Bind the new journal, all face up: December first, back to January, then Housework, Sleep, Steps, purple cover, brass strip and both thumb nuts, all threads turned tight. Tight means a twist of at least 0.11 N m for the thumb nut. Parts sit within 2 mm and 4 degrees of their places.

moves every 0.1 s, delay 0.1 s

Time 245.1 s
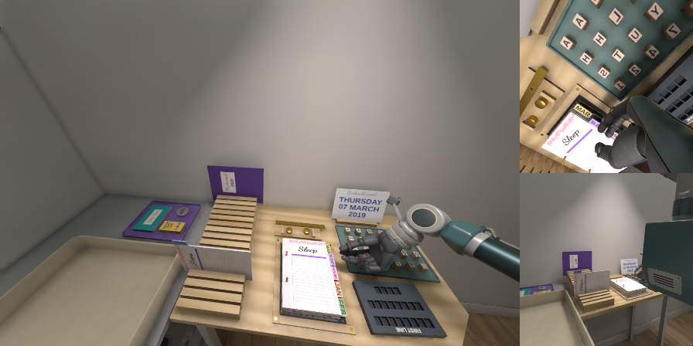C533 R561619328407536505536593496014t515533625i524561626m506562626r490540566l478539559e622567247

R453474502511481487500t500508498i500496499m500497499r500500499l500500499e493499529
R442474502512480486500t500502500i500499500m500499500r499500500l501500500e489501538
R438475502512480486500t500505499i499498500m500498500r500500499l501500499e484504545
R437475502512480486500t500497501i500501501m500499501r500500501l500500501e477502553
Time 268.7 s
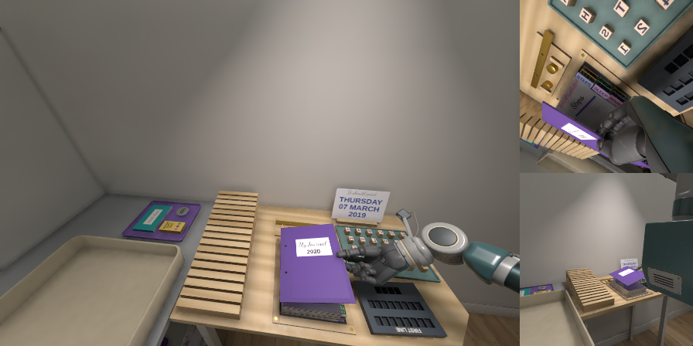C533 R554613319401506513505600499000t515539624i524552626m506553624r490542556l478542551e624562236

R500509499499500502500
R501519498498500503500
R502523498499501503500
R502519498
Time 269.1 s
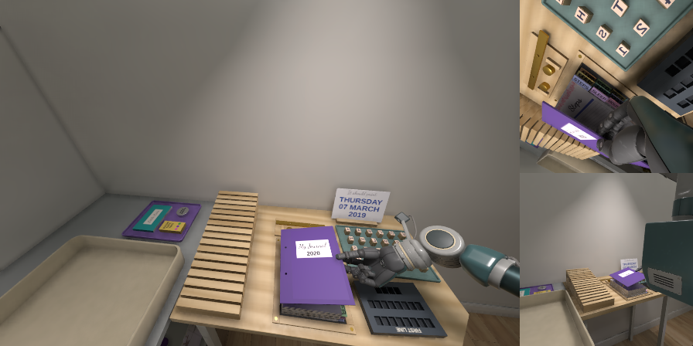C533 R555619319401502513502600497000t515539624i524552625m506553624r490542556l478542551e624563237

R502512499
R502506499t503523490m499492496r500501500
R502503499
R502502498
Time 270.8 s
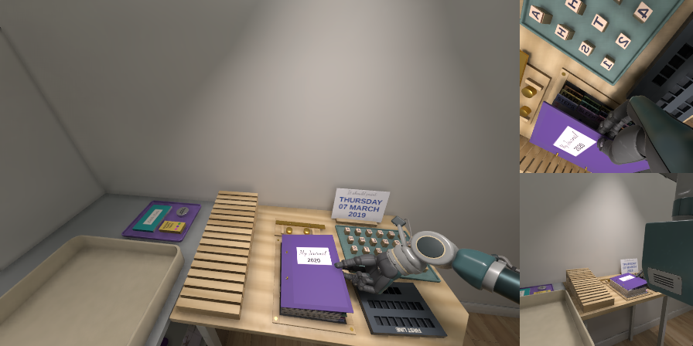C533 R556625318405525518524597493000t515540624i524552626m506553625r490543556l478542551e624563237

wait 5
R498500500
hold
hold
R498499499
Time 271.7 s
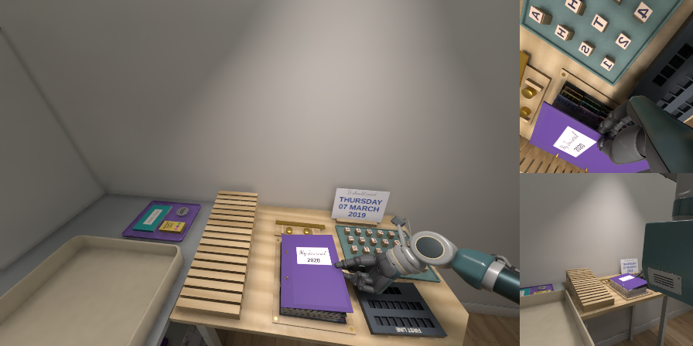C533 R556626319405525518524597493000t515540624i524552626m506553625r490543556l478542551e624563237

hold
R498499499500498500500
R499499500500497500500
R499499500501497500500
R499499500501498499500
R499500499500498499500
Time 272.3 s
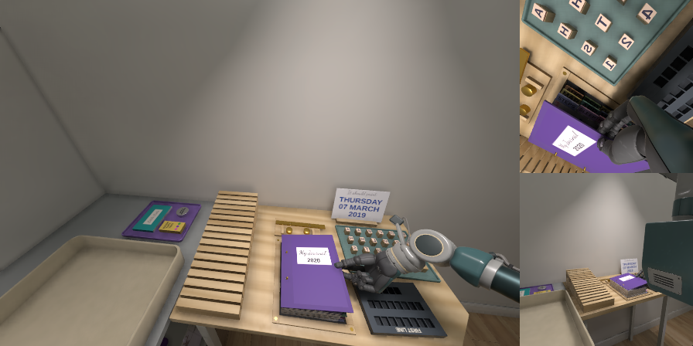C533 R556625318404525515524597495000t515540624i524552626m506553625r490543556l478542551e624563238

hold
R499499500
hold
hold
Ri496487494m500492496
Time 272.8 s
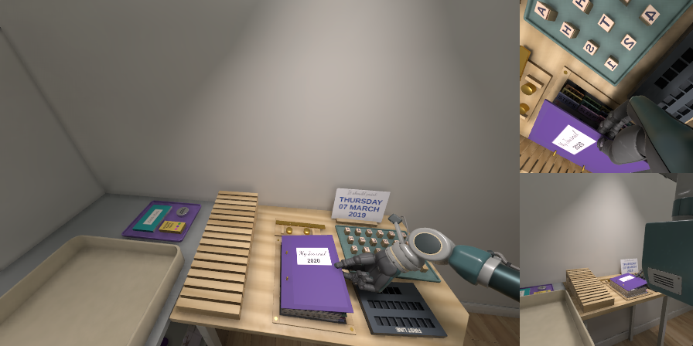C533 R556625319404526513525597495000t515540624i523553626m506553625r490543556l478542551e624563239

Rt502511496i498493497m500496498
Rt501500500i501500500m499500500
Rt500499500i501501500m500501500
Rt500498500i500501500m500501500
Rt500498500i500502500m500502500
Rt500498500i500502500m500503500
Rt500495500i500507499m500506500r500498503l501498502
Ri500507500r500497504l500499502
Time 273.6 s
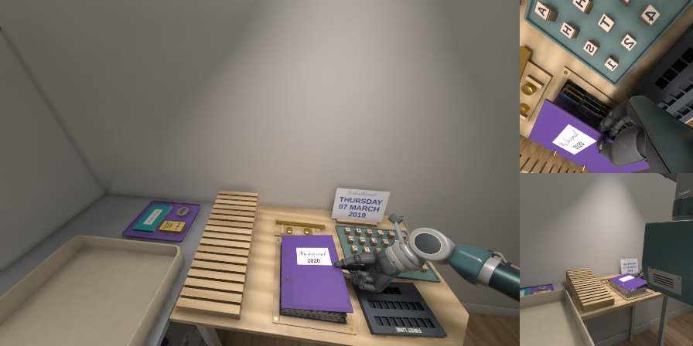C533 R556625319404525513525597495007t515536624i524558626m506559625r490542557l478542551e624563238

Ri500505499r500498507l500499504
Ri500501500m501501500l500499503
R499500499500499501500r500500504l501497504
R499502499501499502500i500499500l501498503
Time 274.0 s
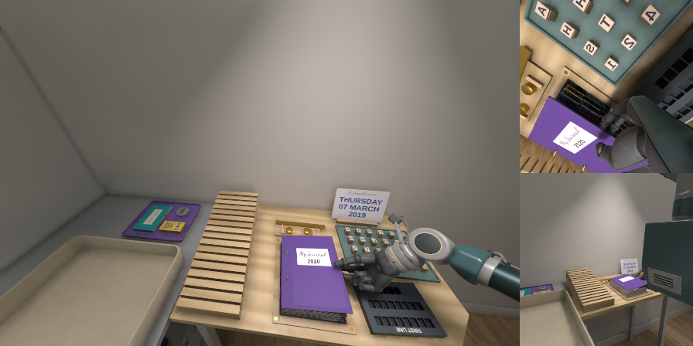C533 R556625319404525513525597495014t515533624i524562625m506562626r490540563l478540555e624564239

R502502498501500502500r500500502l500500504
R507500498l500500502
R512499497500500501500l500500501
R516497497
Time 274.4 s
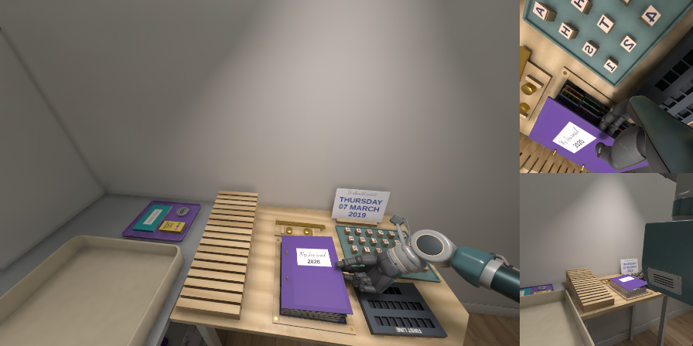C533 R558626318404523513522597496014t515533624i524562625m507562625r490540566l479539559e624563237

R514492497
R508483498m500499500
R502479502502497497500
R498482506507491492500
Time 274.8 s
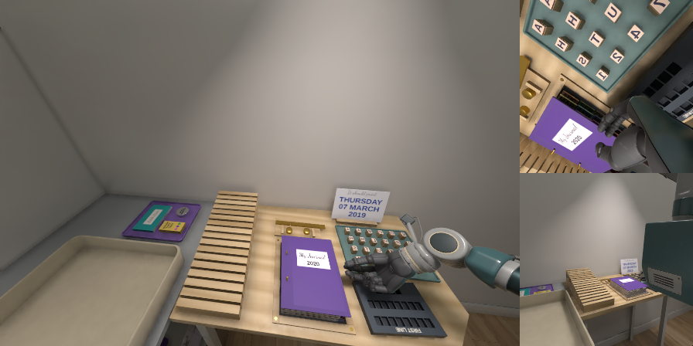C533 R563620318404524512523597497014t515533624i524562625m507562625r490540566l479539559e624561235

R494485515511485486500t500493500i500506500m500506500
R489487525514481482500t500492500i500507500m500507500
R486489534516479481500e495508539
R483492538516478480500
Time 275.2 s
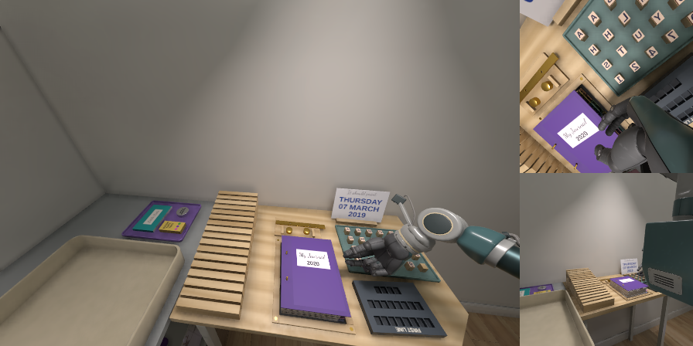C533 R561616325409542496540589519026t515527624i524567625m507567625r490540566l479539559e623564246

R482495539517478479500
R480498537516478479500
R480499536516478479500
R480502534516478479500
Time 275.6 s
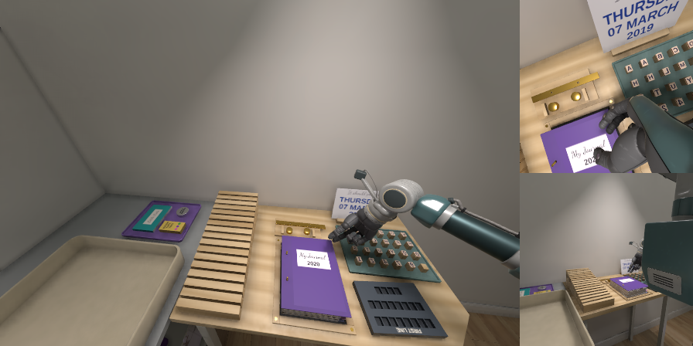C533 R554616341430569482552567554028t515525624i524568625m507568625r490540566l479539559e617567265

R479505533516478479500
R478509533516478479500
R478512533516478479500e478503532
R478516532515477479500e477503530
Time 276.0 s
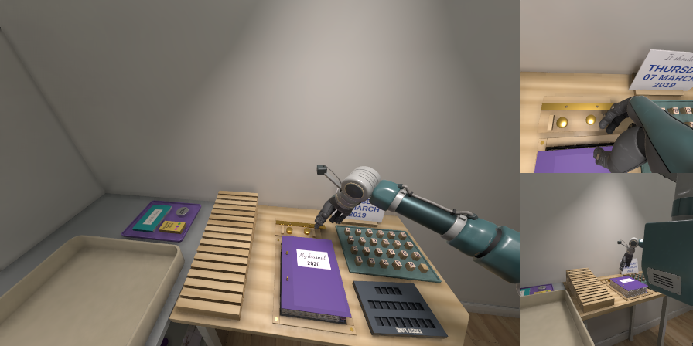C533 R546620357464592484543531585028t515525624i524569625m507568625r490540566l479539559e608568280

R479518529514478480500e478505526
R482519523513481482500e482506520
R487517516511484485500
R492515509509487488500
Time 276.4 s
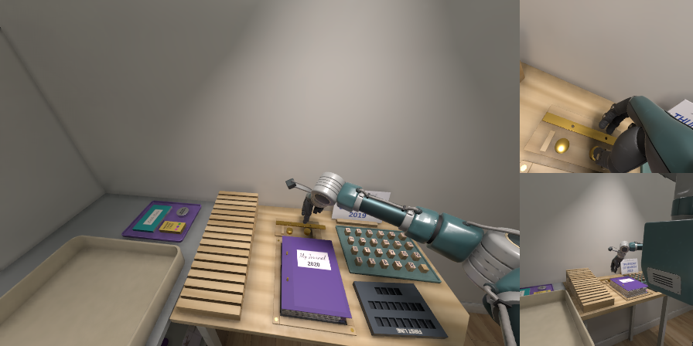C533 R541627368491599494523508597028t515525624i524569625m507568625r490540566l479539559e600570289

R495511504506492493500
R497505501503497497500
hold
R499500498500500500500
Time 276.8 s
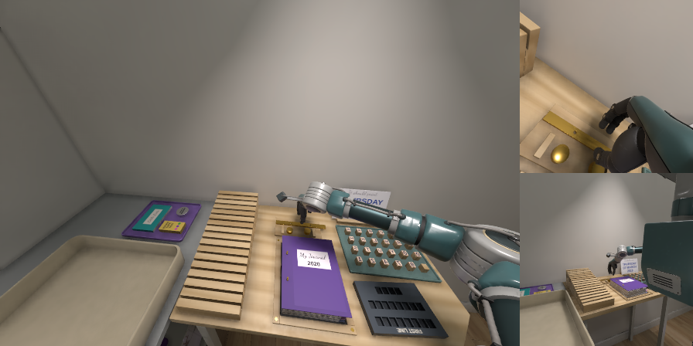C533 R540630370500600501514499599029t515525624i524569625m507568625r490540566l479539559e599571290

hold
Rt500499501i499502501
Rt500491502i498511502m499492494
Rt500478502i497524502m498481478
Rt501470499i495528499m499477461
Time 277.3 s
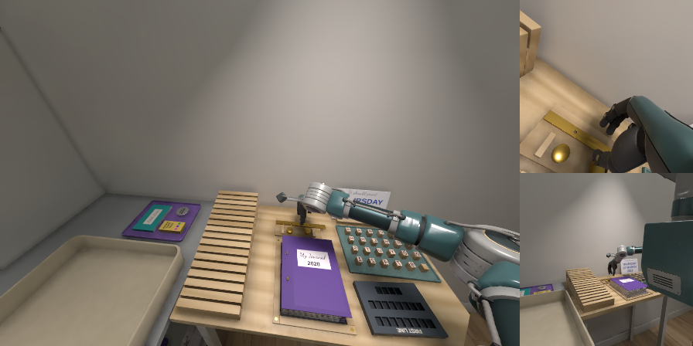C533 R540630370500600500514500599040t515515626i522582628m505558616r490540566l479539559e599571290

Rt501473497i493524496m501486460
Rm501495477
Rm501498491
Rm500500495
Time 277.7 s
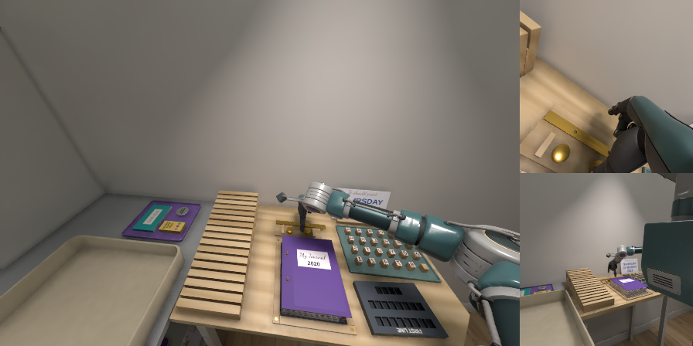C533 R540630370500600500514500599071t515489623i516605624m506543578r490540566l479539559e599571290

hold
Rt500509501i500495501m500501498
Rt500515501i500489501
Rt500514499i500488501
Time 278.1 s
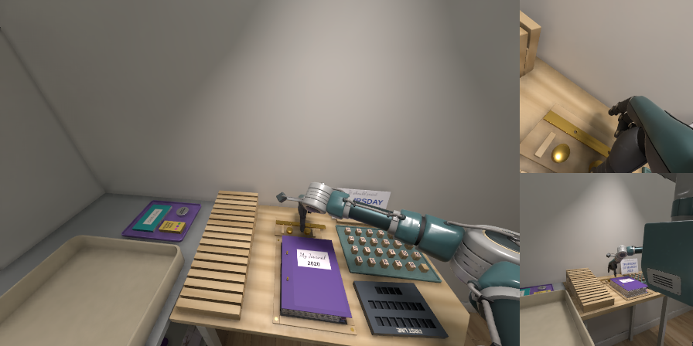C533 R540630370500600500514500599059t516497624i515599625m506544574r490540566l479539559e599571290

Rt500511493i500487494
Rt500511487i500487487
Rt500510485i500488484
Rt501509489i501490489
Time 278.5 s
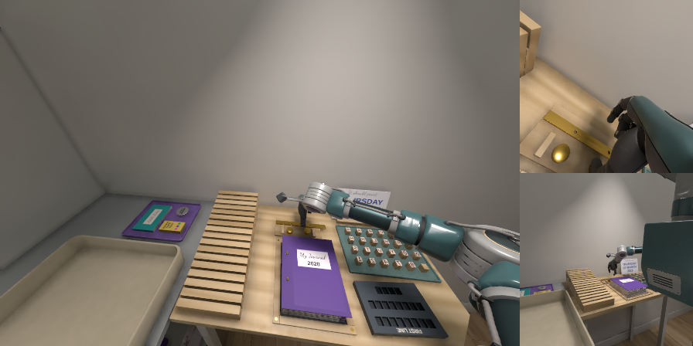C533 R540630370500600500514500599034t516513612i516580613m506544574r490540566l479539559e599571290

Rt501512494i501490495
Rt500505499i500501500
Rt500505498i501495498m500500498r500500499l500501499
Rt500501499i501495499m500499500r500500501l500500501
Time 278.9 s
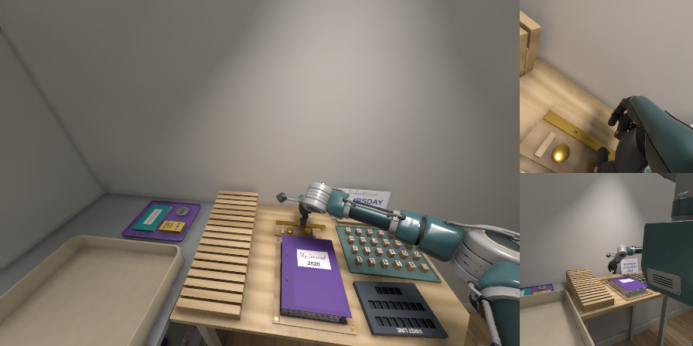C533 R540630370500600500514500599022t516522607i516574608m506544574r490540565l479539559e599571290

Rm500500501r500500501l500500501
Rt500501501m500500501
Rt500502500i500498500r500500499
Rt501507498i501493498m500500497r500500497l501500498
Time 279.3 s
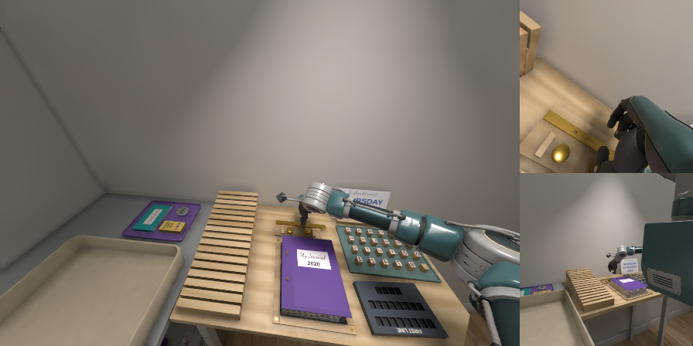C533 R540630370500600500514500599016t517525606i517567607m506543574r490540566l478539560e599571290

Rt500500499i500499500m500500499r499500500l501500500
Rt500499501i499503501m500500501r500500501
Rl500500501
Rm500500501
